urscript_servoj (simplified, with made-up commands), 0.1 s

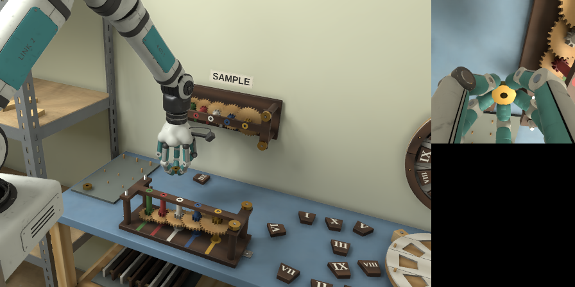R joints 27 37 102 0 41 -146, 543 -245 136, 0 0 -100, -48 87 0, 22, tips 0 -19 146, 18 -6 146, 12 16 146, -11 16 146, -17 -5 146. Torso joints 778. Base. Camera -422 -462 688, 90 10 -43, 14 -99 6
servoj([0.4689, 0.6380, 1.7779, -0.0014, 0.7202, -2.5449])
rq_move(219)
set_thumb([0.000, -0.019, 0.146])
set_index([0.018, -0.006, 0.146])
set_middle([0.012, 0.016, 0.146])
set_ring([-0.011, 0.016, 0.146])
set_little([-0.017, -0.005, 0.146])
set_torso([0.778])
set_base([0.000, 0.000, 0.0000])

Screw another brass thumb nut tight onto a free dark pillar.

servoj([0.4477, 0.5382, 1.9378, 0.0007, 0.6651, -2.6911])
rq_move(243)
set_thumb([0.000, -0.002, 0.137])
set_index([-0.006, 0.002, 0.130])
set_middle([-0.002, -0.005, 0.131])
set_ring([0.003, -0.005, 0.131])
set_little([0.006, 0.004, 0.130])
set_base([0.000, 0.000, 0.0002])
